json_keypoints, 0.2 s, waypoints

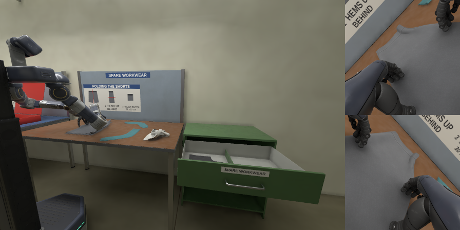R 535 -102 838, 1 0 -100, 96 27 1, 71, tips 15 4 124, 21 90 125, 4 90 125, -13 90 122, -27 88 110. L 531 100 836, -1 0 -100, -98 20 1, 70, tips 15 -4 124, 21 -89 126, 4 -90 126, -13 -90 122, -27 -92 108. Base. Camera -620 -1076 1199, 97 17 -18, 18 -98 1
{"right": {"points": [534.6, -102.9, 958.0, 491.4, -114.6, 837.7, 579.2, -90.1, 838.3], "thumb": [14.6, 3.6, 124.1], "index": [21.1, 89.5, 125.2], "middle": [3.9, 89.8, 125.1], "ring": [-12.6, 90.0, 121.7], "little": [-26.8, 87.9, 109.5]}, "left": {"points": [532.0, 99.9, 955.9, 487.1, 109.1, 836.2, 575.6, 91.0, 835.7], "thumb": [15.3, -4.1, 124.3], "index": [21.0, -89.3, 125.7], "middle": [4.2, -89.6, 125.6], "ring": [-12.9, -90.4, 121.7], "little": [-27.3, -92.0, 108.2]}, "base": [0.0, 0.0, 0.000]}

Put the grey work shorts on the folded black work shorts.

{"right": {"points": [534.1, -102.4, 951.3, 490.8, -114.1, 831.1, 578.7, -89.9, 831.6], "thumb": [14.7, 3.6, 124.2], "index": [21.0, 89.7, 125.2], "middle": [3.9, 90.0, 125.1], "ring": [-12.6, 90.1, 121.7], "little": [-27.6, 91.5, 108.0]}, "left": {"points": [532.4, 99.4, 951.1, 487.7, 108.7, 831.3, 576.4, 90.6, 831.0], "index": [21.0, -89.5, 125.7], "middle": [4.2, -89.7, 125.6], "ring": [-12.9, -90.5, 121.7], "little": [-27.2, -92.2, 108.2]}, "base": [-0.1, 0.0, 0.000]}
